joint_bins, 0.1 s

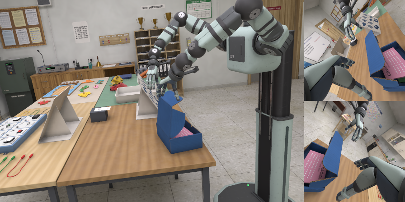R joints 131 30 18 99 -9 -23 -68, 537 -147 1070, 1 11 -99, 51 86 10, 81, tips 13 -11 103, 18 89 104, 4 90 105, -11 90 102. L joints 128 28 28 99 -2 -19 -68, 535 100 1067, 1 -11 -99, -49 86 -10, 81, tips 13 11 103, 18 -88 105, 4 -90 105, -10 -90 102. Torso joints 834. Base. Camera 844 1122 1355, -21 -94 -27, -97 24 -10

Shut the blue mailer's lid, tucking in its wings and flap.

116 131 133 119 119 119 128 255 128 128 128 128 128 128 128 128 128 128 128 128 117 131 131 120 118 119 125 255 128 128 128 128 128 128 128 128 128 128 128 128 128 128 128 128
